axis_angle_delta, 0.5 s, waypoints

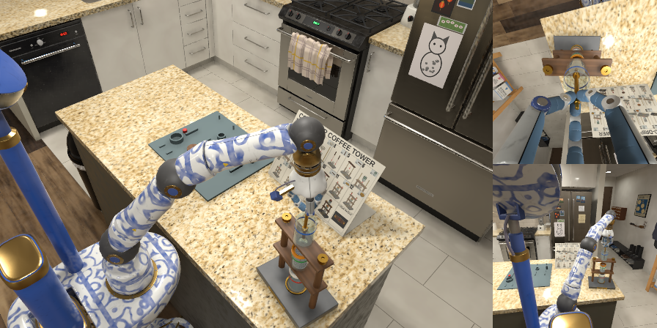R 440 -353 405, 12 -4 -99, 64 76 5, 3, tips 0 -6 146, 10 6 146, -9 6 146. Base. Camera -104 -739 1163, 48 55 -68, 75 -66 0

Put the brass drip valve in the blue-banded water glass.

position: -0.1 0.0 -0.6; rotation: 0.95 -0.33 0.01 1.4; gripper: 0.0; thumb: 0.1 0.6 -0.3; index: -1.6 -0.7 -1.0; middle: 1.4 -0.5 -0.7
base: 0.0 0.0 0.0
